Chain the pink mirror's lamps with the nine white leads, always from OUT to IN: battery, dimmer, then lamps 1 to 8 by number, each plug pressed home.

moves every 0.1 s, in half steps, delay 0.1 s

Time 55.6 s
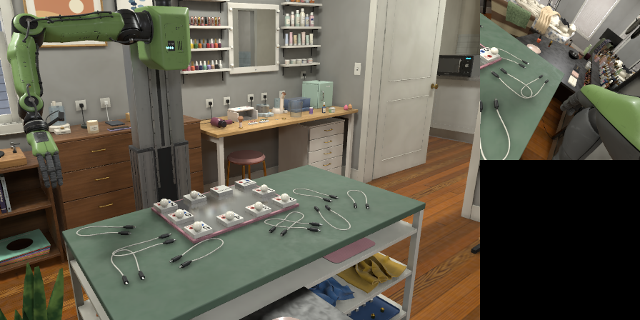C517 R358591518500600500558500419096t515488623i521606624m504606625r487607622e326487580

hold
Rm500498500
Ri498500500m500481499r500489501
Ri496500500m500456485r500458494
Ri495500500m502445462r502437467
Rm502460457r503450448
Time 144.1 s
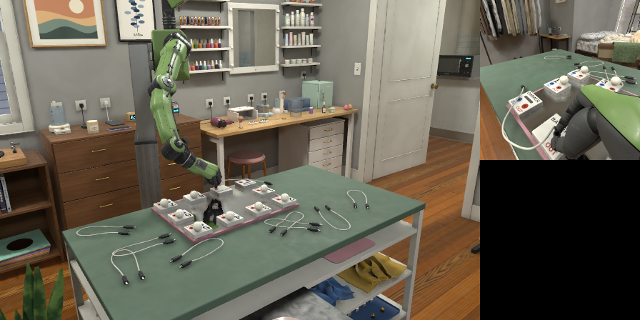C517 R471629601522584549592500460000t515536624i516557625m507543572r490540564e420541635

Rm500500497r500500497
Rm500500497r500500497
R500500500500500500500
R500502500m500500497r500501497
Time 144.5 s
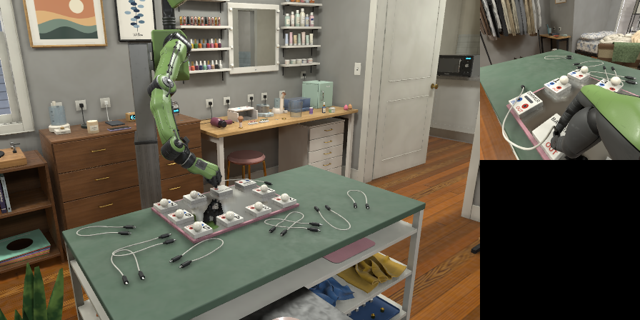C517 R471629601522584549591500460000t515536624i517558625m507543568r490540560e420541635

hold
R500502500500502500500m500500497r500501498
R500504500
Rm500501498r500501499
hold
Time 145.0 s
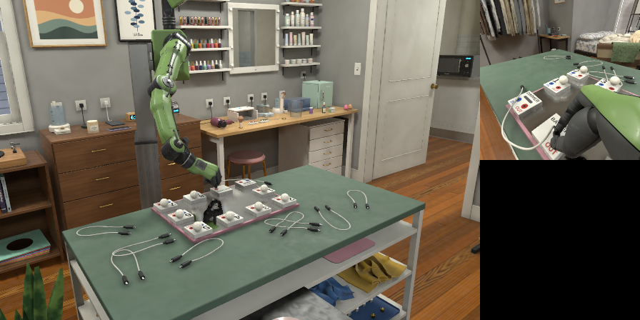C517 R471629601522584549591500459000t515536624i517558625m507543565r490541557e420542635

hold
R502504499500502500500m500501499r500501499
R503506497500504500500
hold
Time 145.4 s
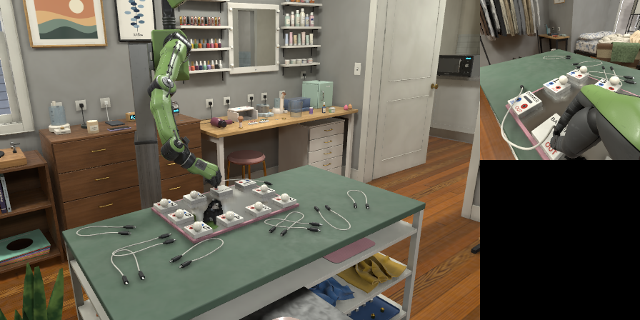C517 R471629601523584549591500458000t516536624i517557625m507545563r490542556e420542635

hold
hold
R501506502500502500500
R503508500
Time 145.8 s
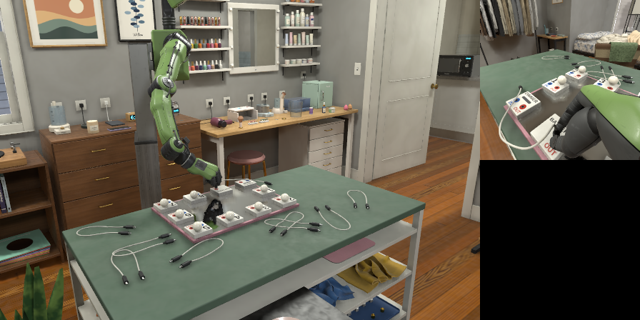C517 R472629600523584548590499457000t516536624i517557625m507545563r490543556e420542635

R501508502500504500500
R501508502
hold
hold
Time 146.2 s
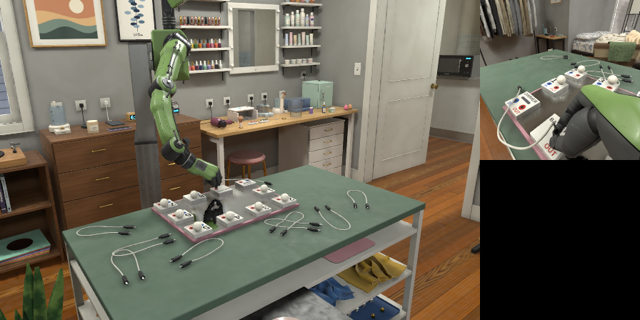C517 R472629600524584548590499456000t517536624i517557625m507545563r490543556e420542635

hold
R498508501
R498510501500502500500
R498512501500504500500
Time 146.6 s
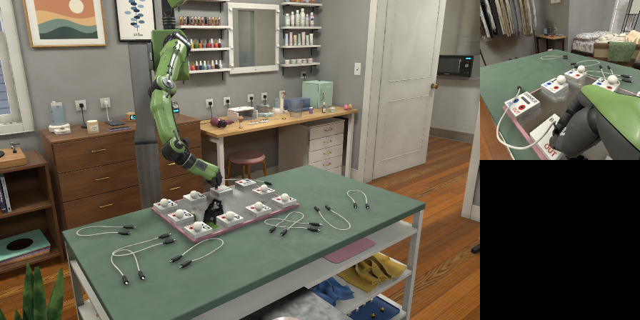C517 R472629600524584548590499456000t517536624i517557625m507545563r490543556e420543635

R498512501
Rt498516494
hold
R498504501
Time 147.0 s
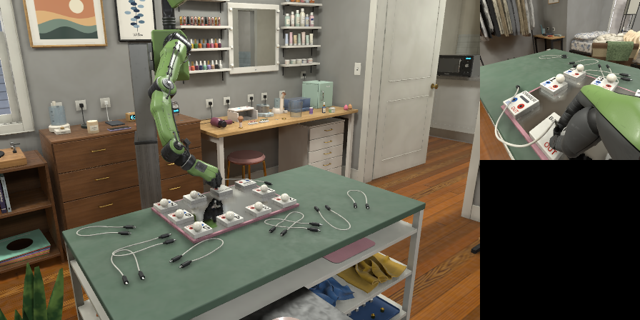C517 R472631600525584548589499455000t517536624i517557625m507545563r490543556e420543636

hold
Ri502483493
R497508503t499517494i502482493
R497510503
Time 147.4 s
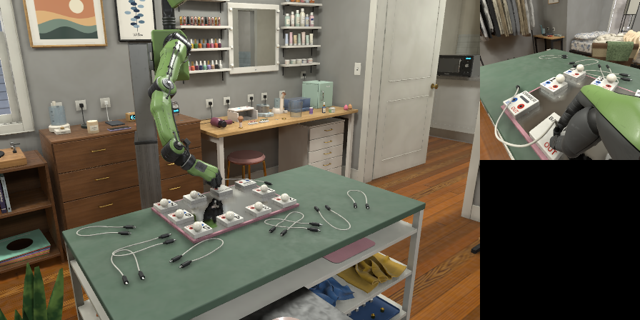C517 R472631600525584548589499455000t517536624i516557625m507545563r490543556e420543636

hold
R496508501501502502500t499517493
hold
hold
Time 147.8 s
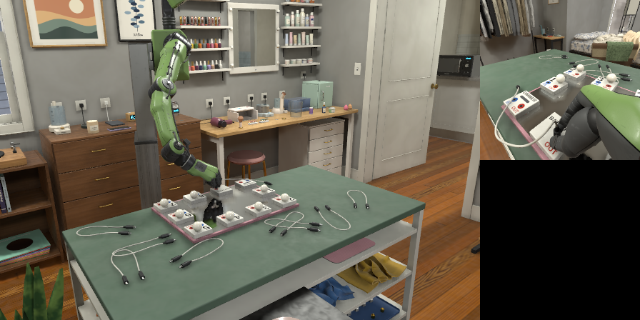C517 R472631601525584548589499454000t516537624i516558625m507545563r490543556e420544636

hold
R497510503t499518493i504480491
R497512503t499519493i504479491
R497514503500502500500
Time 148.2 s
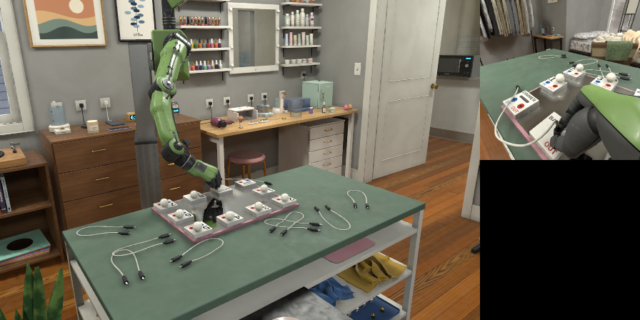C517 R472631600525584548589499454000t517537624i516558625m507545563r490543556e420544636

R497512503t499520492
hold
R497508503498502501500
hold
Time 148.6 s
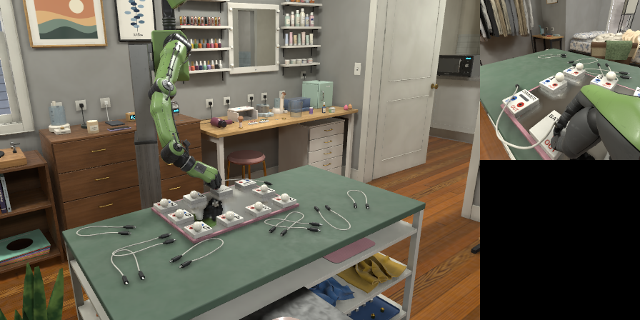C517 R472632601526584548589499454000t515537624i518557625m507545563r490543556e420545636

hold
R498510501501502502500
R498512501501504502500
Rt502519493
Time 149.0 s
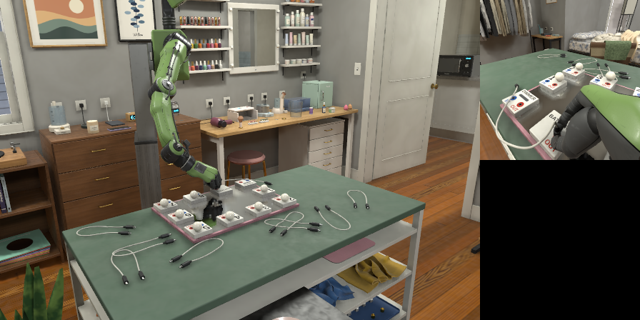C517 R472632601526584547588499453000t515537624i518557625m507545563r490543556e420544636

hold
hold
R500506500500500500500
R500502497t501515495i501484494
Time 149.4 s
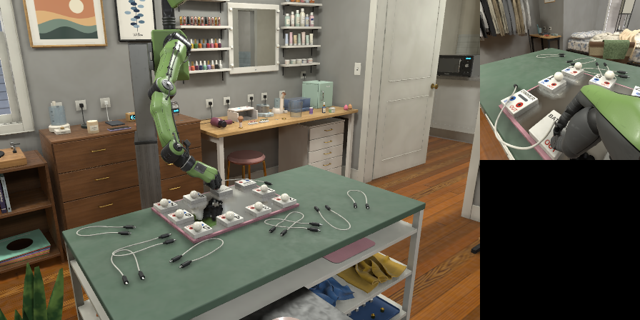C517 R472632601526584547588500452000t516537624i518557625m507545563r490543556e420544636

R503502497t500505498i500494498
R502502499t500499500i500501500
Rt500499500i500503500
Rt500498500i500504500
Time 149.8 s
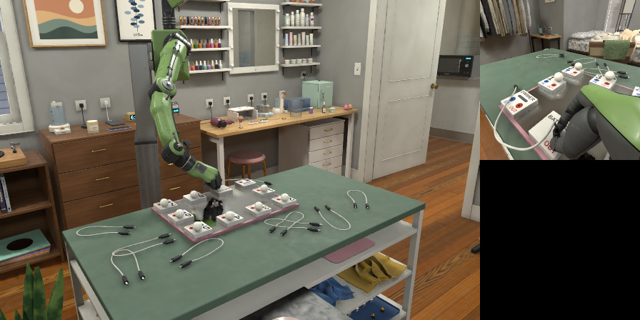C517 R472632600526584547588500452002t515534624i517557625m507545563r490543556e420544636

R500500500500500500500t500497500i500504500
Rt499494500i499505500m500499505r500498504
Rt499494500m500498507r500499505
Rt499495500i498503500m500498507r500500506
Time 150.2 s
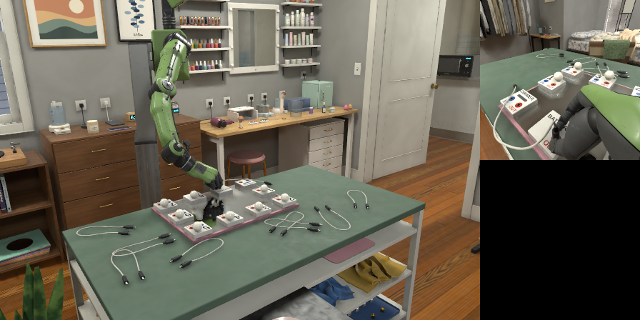C517 R472632600526584547588500452008t516531624i517563625m507545564r490542556e420544636

Rm500500502r500499506
R500498500t499498500m500500502
R499488496503498500500m500500502r500499503
R494476489503496500500t500500501
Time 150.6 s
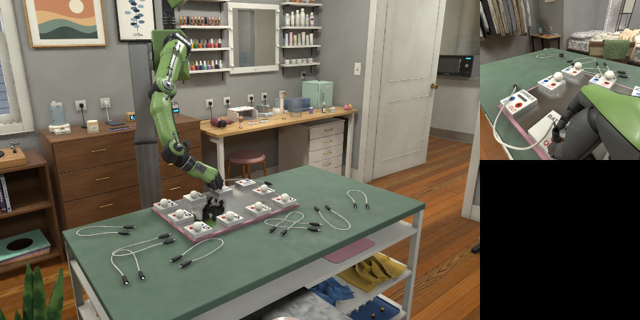C517 R472632600526584548588500452013t515527624i515566625m507543570r490541564e420544636

R489462478504496502500t501501500m499500502r500500501
R485452473503494500500m499500502
R496448483497482497500t500501500
R512452498492470494500t500501500m500501502
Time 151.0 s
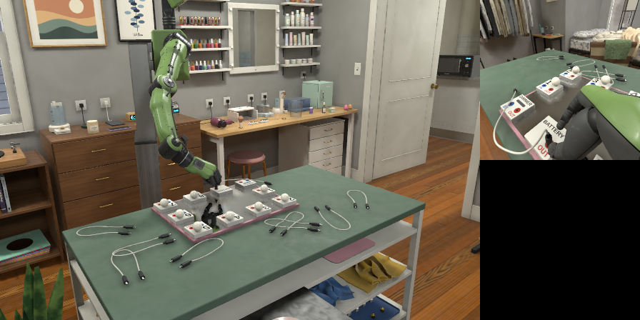C517 R470625596524583550589501455012t515527624i515566625m506543573r490540566e421541634

R522454508488464492500
R522456511488464492500
R522456511488464489500
R523456512488464489500
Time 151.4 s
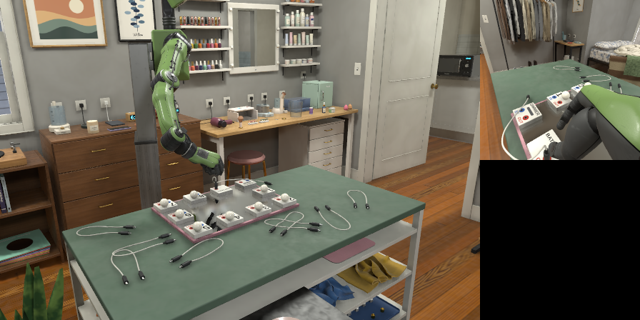C517 R473616596517586549597494476012t515528624i515566625m506544574r490540566e424536632

R525456511488464489500
R527456511488464489500
R529456513488464489500
R527458514490464488500
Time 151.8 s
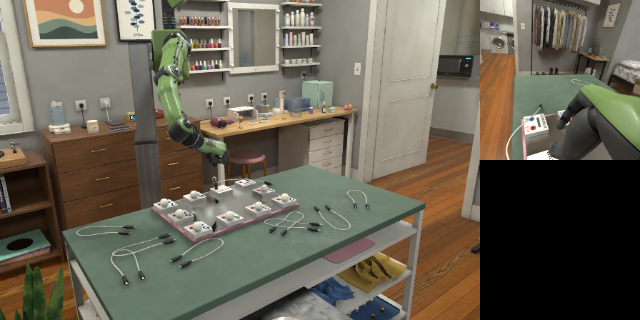C517 R478607598512589544599486503012t515528624i515566625m506544574r490540566e429530629

R526460515489464486500
R526460515489466486500
R527462517489466486500
R527464517489466486500
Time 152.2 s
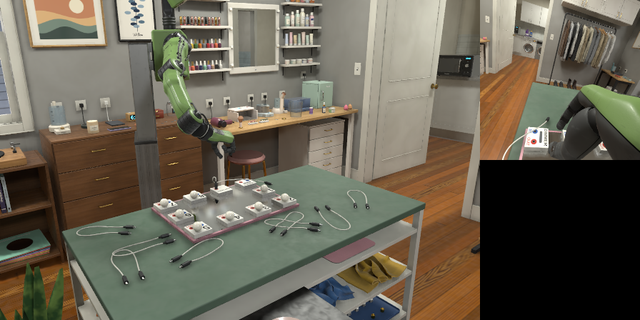C517 R483599600509592539593478529012t515528624i515566625m506544574r490540566e433525628

R528464518489464483500
R528464518489466483500
R527466520489466483500
R527466520490466485500
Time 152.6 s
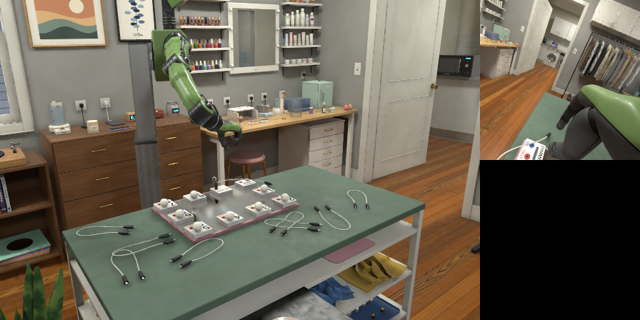C517 R489592603511594534580472553012t515528624i515566625m506544574r490540566e438520627

R528468518489466483500
R529468520490466482500
R529468520489468481500
R531468521489468481500
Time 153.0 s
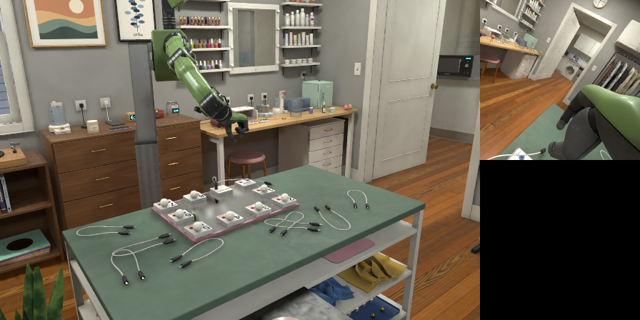C517 R495585607514595529562469572012t515528624i515566625m506544574r490540566e443515627

R532468520489468481500
R532470523489468481500
R531472521489468481500
R532472523491468479500
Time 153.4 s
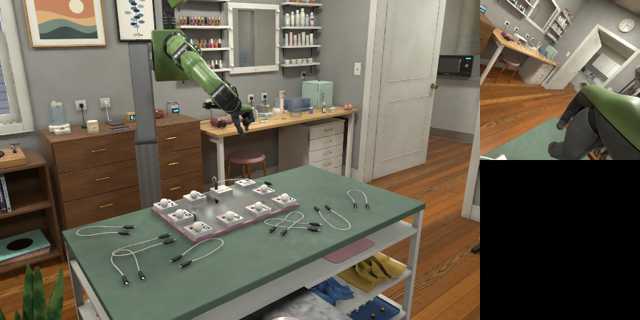C517 R502579611521594525539468586012t515528624i515566625m506544574r490540566e449511628

R533472522491468479500
R535474523489470478500
R535474523489470478500
R533476524489470478500
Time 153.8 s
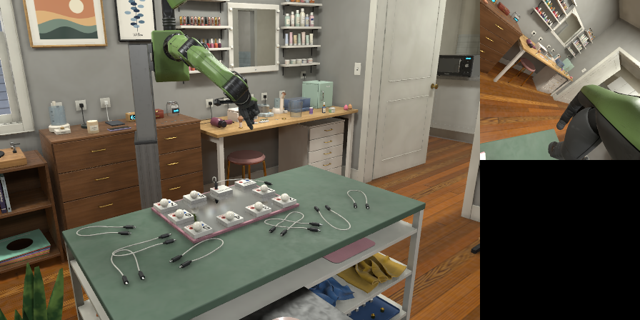C517 R509573615530592524514471595012t515528624i515566625m506544574r490540566e454506629

R530482524488470479500
R533484524488470479500
R533486524488470476500
R533488524488470476500
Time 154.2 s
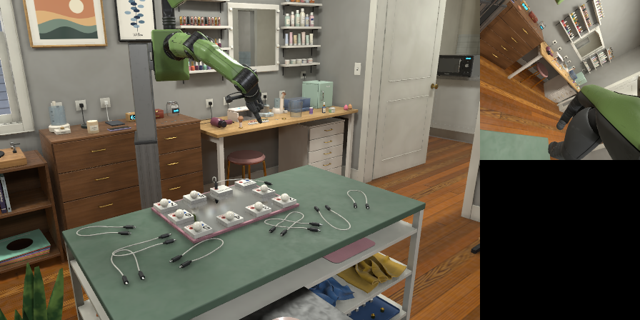C517 R516569620539589523489479597012t515528624i515566625m506544574r490540566e459501630

R530492524488474479500
R527494520490478482500
R515496511495486488500
hold
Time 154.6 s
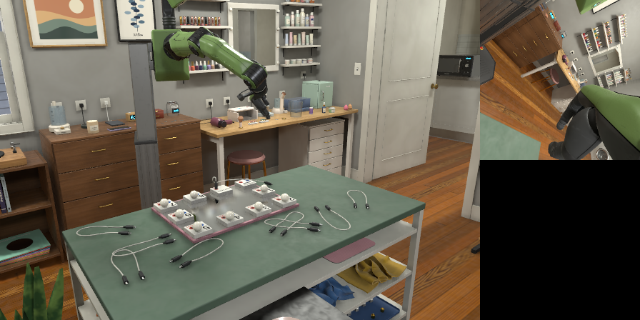C517 R523567624547585524468491594012t515528624i515566625m506544574r490540566e463498632

R500500500
hold
hold
R501504502e501506502
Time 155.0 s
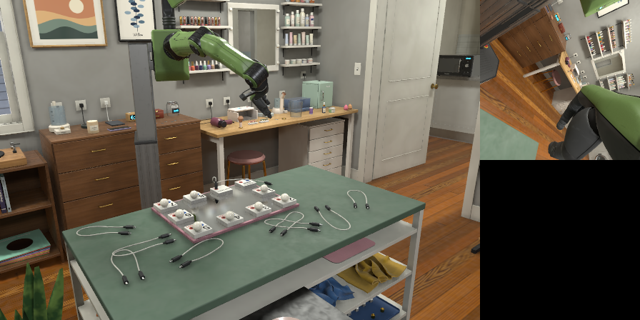C517 R524567625549584525466492594012t515528624i515566625m506544574r490540566e463497632

R501514502e501514502
R500524500e501524502
R500534500e500532500
R500542500e500540500
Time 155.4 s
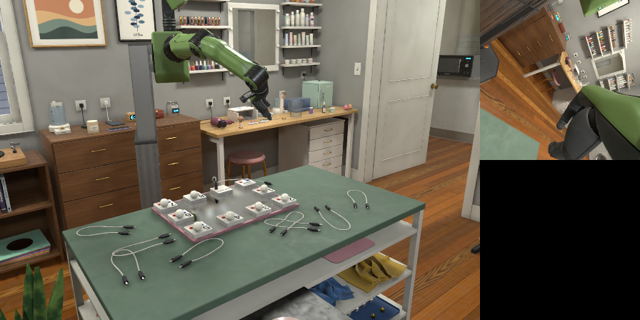C517 R524569625549584525466492594012t515528624i515566625m506544574r490540566e463500633

R500550500e500546500
R502558499e500548500
R502556499e500548500
R500552500e500548500
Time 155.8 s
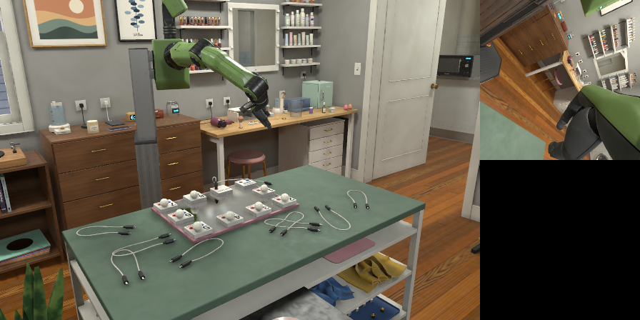C517 R524580625549584525466492594012t515528624i515566625m506544574r490540566e463509632

R500548500e500546500
R502550499e500546500
R502548499e500546500
R502548499e500546500
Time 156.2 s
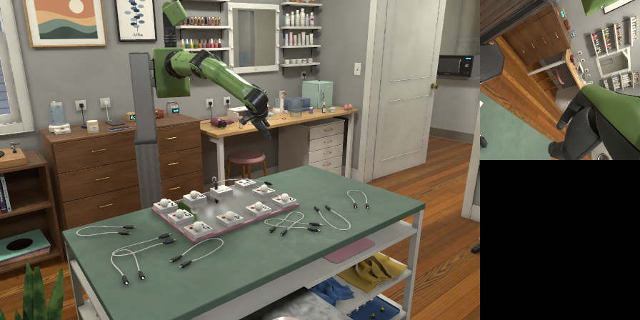C517 R524590625549584524466493594012t515528624i515566625m506544574r490540566e463520632

R502548499e501546502
R503548500e501546502
R503546500e501546502
R502550499e500546500
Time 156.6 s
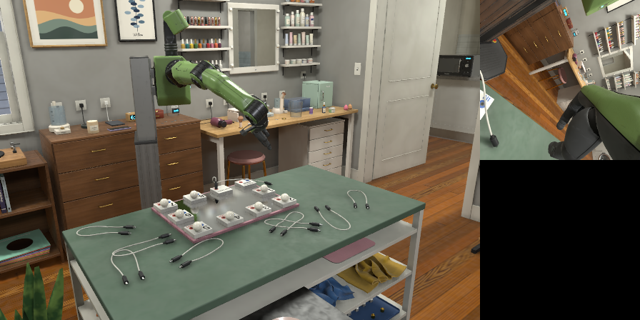C517 R524600625549584524466493594012t515528624i515566625m506544574r490540566e463530632

R502548499e500546500
R500550500e500548500
R502548499e500546500
R502550499e500548500
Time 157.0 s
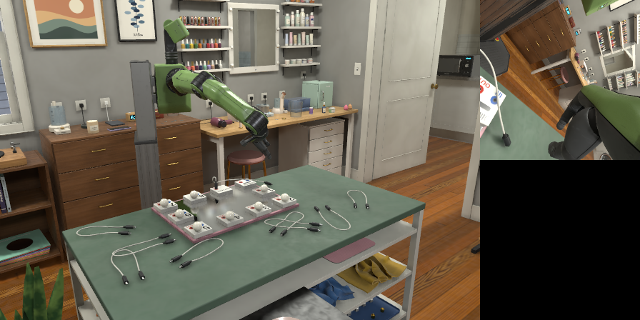C517 R524610625549584524466493594012t515528624i515566625m506544574r490540566e463539632

R502548499e500546500
R500548500e500546500
R502546499e501546502
R502540499e501544502
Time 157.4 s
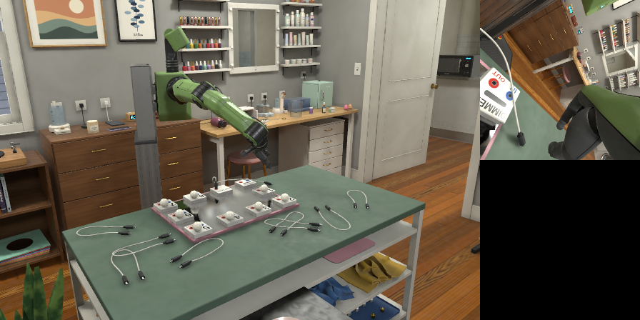C517 R524620625549584524466492594012t515528624i515566625m506544574r490540566e463550632

R503532500e503538500
R501520502e501526502
R500510500
hold
